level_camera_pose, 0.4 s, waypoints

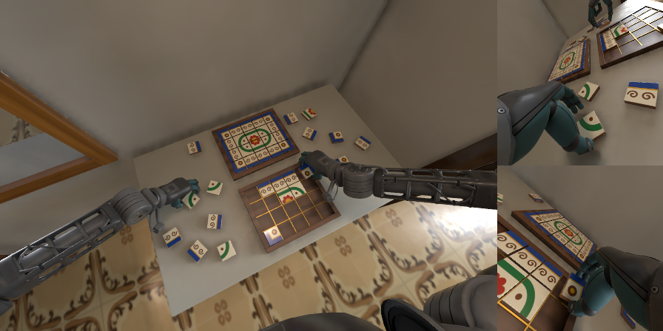R 222 671 269, -1 99 13, -51 -11 85, 46, tips 15 15 124, 23 76 125, 7 76 125, -10 42 57. L -220 691 168, 0 100 1, -66 0 -76, 59, tips 15 -10 124, 24 -84 126, 7 -84 126, -10 -40 66. Base. Head -19 67. Camera 733, 0 92 39, 100 0 0
R556668317499599513449489585046t500500500i500500500m500500500r500500500 L445673292500600501434500424059t500500500i500500500m500500500r500500500 B500500500 E500500

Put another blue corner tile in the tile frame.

R552671318500599513457488589031t500508499i499495499m500497499 Li500501500
